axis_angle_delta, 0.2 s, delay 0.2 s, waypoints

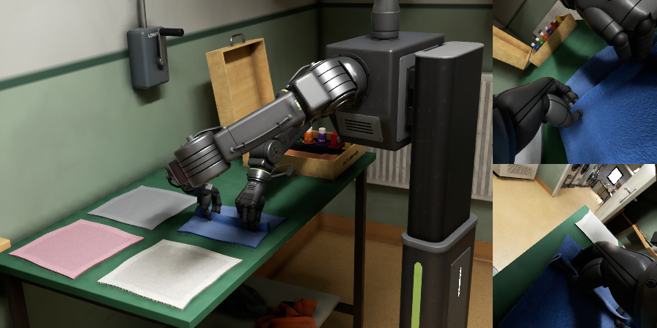R 317 182 833, -1 3 -100, -19 98 3, 5, tips 13 35 102, 19 53 105, 5 51 104, -9 36 47, -19 35 43. L 453 204 833, 1 -2 -100, -19 98 -2, 6, tips 13 -34 102, 19 -54 105, 5 -52 104, -8 -36 47, -18 -35 43. Base. Camera -650 1315 1532, 62 -71 -33, -76 -64 -4

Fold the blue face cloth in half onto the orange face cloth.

right position: 0.1 0.0 0.4; rotation: -0.99 -0.13 0.00 0.4; gripper: 0.0; thumb: 0.1 0.6 -0.2; index: -0.1 -0.7 -0.1; middle: 0.0 -0.5 -0.2; ring: 0.0 0.0 0.0; little: 0.1 0.0 0.1
left position: 0.0 0.2 0.4; rotation: 0.61 0.32 0.72 0.6; gripper: 0.0; thumb: 0.0 -0.6 -0.2; index: -0.1 0.6 -0.2; middle: 0.0 0.6 -0.2; ring: 0.0 0.0 0.0; little: 0.1 0.1 0.1
base: 0.0 0.0 0.0
